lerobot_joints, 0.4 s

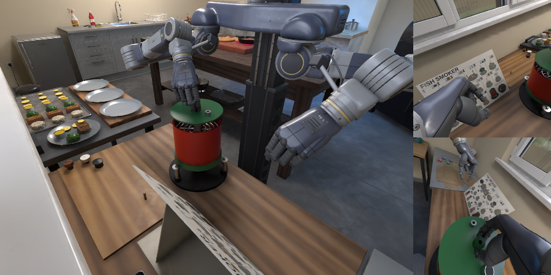R joints 26 82 -67 120 75 -80 44, 344 39 282, -12 11 -99, 65 76 1, 19, tips 15 26 124, 23 61 125, 6 59 124, -10 43 56, -22 42 51. L joints 106 91 -79 108 120 -66 -5, 369 350 279, -7 -37 -93, -98 20 -1, 7, tips 15 -31 125, 15 -63 126, 7 -43 74, -10 -40 66, -22 -39 60. Torso joints 593. Base. Camera 741 526 582, -56 -61 -56, -74 67 0
{"right_j1.pos": 25.8, "right_j2.pos": 81.5, "right_j3.pos": -66.9, "right_j4.pos": 119.6, "right_j5.pos": 75.0, "right_j6.pos": -80.2, "right_j7.pos": 43.7, "right_grip.pos": 20, "right_thumb_x.pos": 14.8, "right_thumb_y.pos": 26.4, "right_thumb_z.pos": 123.8, "right_index_x.pos": 23.4, "right_index_y.pos": 61.1, "right_index_z.pos": 125.0, "right_middle_x.pos": 5.9, "right_middle_y.pos": 59.4, "right_middle_z.pos": 124.4, "right_ring_x.pos": -10.2, "right_ring_y.pos": 43.3, "right_ring_z.pos": 55.8, "right_little_x.pos": -22.1, "right_little_y.pos": 42.1, "right_little_z.pos": 51.1, "left_j1.pos": 105.9, "left_j2.pos": 90.7, "left_j3.pos": -78.8, "left_j4.pos": 107.6, "left_j5.pos": 119.9, "left_j6.pos": -66.0, "left_j7.pos": -5.3, "left_grip.pos": 8, "left_thumb_x.pos": 15.2, "left_thumb_y.pos": -30.6, "left_thumb_z.pos": 124.6, "left_index_x.pos": 15.5, "left_index_y.pos": -62.9, "left_index_z.pos": 125.8, "left_middle_x.pos": 6.6, "left_middle_y.pos": -43.2, "left_middle_z.pos": 74.3, "left_ring_x.pos": -10.1, "left_ring_y.pos": -40.3, "left_ring_z.pos": 66.3, "left_little_x.pos": -21.6, "left_little_y.pos": -38.8, "left_little_z.pos": 59.5, "t1.pos": 592.7, "forward.pos": 0.0, "left.pos": 0.0, "turn_left.pos": 0.0}

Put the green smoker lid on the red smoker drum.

{"right_j1.pos": 26.5, "right_j2.pos": 80.5, "right_j3.pos": -69.3, "right_j4.pos": 120.1, "right_j5.pos": 73.2, "right_j6.pos": -78.5, "right_j7.pos": 43.6, "right_grip.pos": 4, "right_thumb_x.pos": 16.8, "right_thumb_y.pos": 45.5, "right_thumb_z.pos": 119.1, "right_index_x.pos": 22.2, "right_index_y.pos": 51.4, "right_index_z.pos": 122.3, "right_middle_x.pos": 5.5, "right_middle_y.pos": 51.6, "right_middle_z.pos": 121.4, "right_ring_x.pos": -10.3, "right_ring_y.pos": 43.6, "right_ring_z.pos": 55.5, "right_little_x.pos": -21.7, "right_little_y.pos": 42.2, "right_little_z.pos": 51.3, "left_j1.pos": 105.9, "left_j2.pos": 90.5, "left_j3.pos": -79.1, "left_j4.pos": 107.6, "left_j5.pos": 119.6, "left_j6.pos": -65.9, "left_j7.pos": -5.4, "left_grip.pos": 8, "left_thumb_x.pos": 15.3, "left_thumb_y.pos": -30.6, "left_thumb_z.pos": 124.8, "left_index_x.pos": 15.3, "left_index_y.pos": -63.4, "left_index_z.pos": 125.9, "left_middle_x.pos": 6.5, "left_middle_y.pos": -43.2, "left_middle_z.pos": 74.4, "left_ring_x.pos": -10.2, "left_ring_y.pos": -39.9, "left_ring_z.pos": 66.2, "left_little_x.pos": -21.1, "left_little_y.pos": -38.8, "left_little_z.pos": 59.4, "t1.pos": 594.7, "forward.pos": -0.2, "left.pos": 0.0, "turn_left.pos": 0.0}
